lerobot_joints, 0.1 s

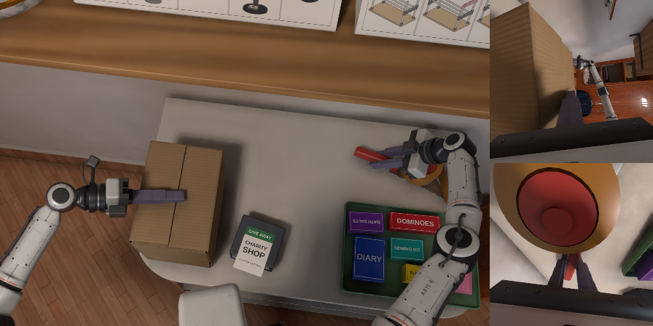R joints 76 57 -101 32 143 -72 83, 556 -507 20, 31 50 -81, -85 53 0, 22. L joints 65 50 -69 89 145 -61 11, 482 60 216, -7 -96 -28, -3 -27 96, 0. Torso joints 303. Base. Camera 124 -26 1239, 37 -8 -92, -19 -98 1
{"right_j1.pos": 76.1, "right_j2.pos": 56.8, "right_j3.pos": -101.1, "right_j4.pos": 31.9, "right_j5.pos": 143.4, "right_j6.pos": -72.4, "right_j7.pos": 83.0, "right_grip.pos": 17, "left_j1.pos": 65.2, "left_j2.pos": 49.9, "left_j3.pos": -68.5, "left_j4.pos": 88.7, "left_j5.pos": 144.9, "left_j6.pos": -60.7, "left_j7.pos": 11.0, "left_grip.pos": 0, "t1.pos": 302.7, "forward.pos": 0.0, "left.pos": 0.0, "turn_left.pos": 0.0}

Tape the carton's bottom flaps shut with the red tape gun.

{"right_j1.pos": 76.3, "right_j2.pos": 56.9, "right_j3.pos": -101.0, "right_j4.pos": 32.1, "right_j5.pos": 143.5, "right_j6.pos": -72.4, "right_j7.pos": 83.2, "right_grip.pos": 11, "left_j1.pos": 65.2, "left_j2.pos": 49.9, "left_j3.pos": -69.1, "left_j4.pos": 88.5, "left_j5.pos": 144.1, "left_j6.pos": -60.8, "left_j7.pos": 11.3, "left_grip.pos": 0, "t1.pos": 302.2, "forward.pos": -0.1, "left.pos": 0.0, "turn_left.pos": 0.0}
